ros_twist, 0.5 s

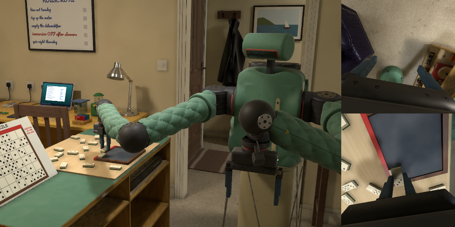R 224 -782 71, 0 -1 -100, 4 100 -1, 26. L 874 55 242, 0 0 -100, 0 -100 0, 110. Base. Camera 1747 164 652, -91 -35 -22, -36 93 1

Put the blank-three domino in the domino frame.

right_twist: {linear: {x: 0.011, y: 0.028, z: -0.021}, angular: {x: 0.01, y: 0.01, z: 0.10}}
right_gripper: {position: 0.018}
left_twist: {linear: {x: -0.001, y: -0.002, z: 0.001}, angular: {x: 0.00, y: 0.00, z: 0.00}}
left_gripper: {position: 0.110}
cmd_vel: {linear: {x: 0.000, y: 0.000}, angular: {z: 0.000}}
